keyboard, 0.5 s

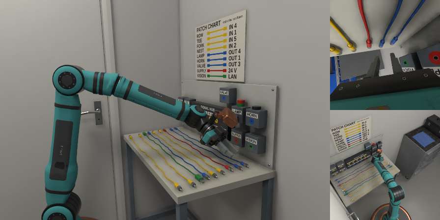R 263 344 881, 61 58 -55, 70 -6 71, 30. Camera 406, -1 18 98, 100 3 0

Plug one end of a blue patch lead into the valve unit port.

> d12 f33 s11 e1
